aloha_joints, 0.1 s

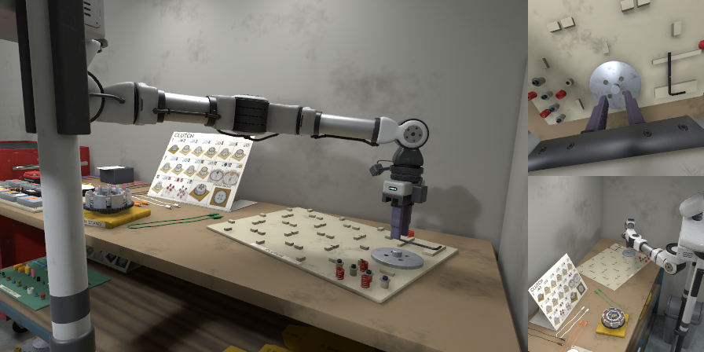R joints 32 88 95 46 88 86 33, 629 -567 74, 0 1 -100, 93 -37 0, 29. Torso joints 680. Base. Camera -174 -592 299, 90 42 -14, 43 -90 4
[0.567, 1.539, 1.655, 0.808, 1.537, 1.492, 0.576, 0.26, 0.680, 0.000, 0.000, 0.000]

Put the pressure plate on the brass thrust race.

[0.563, 1.527, 1.661, 0.814, 1.545, 1.474, 0.573, 0.26, 0.680, 0.000, 0.000, 0.000]
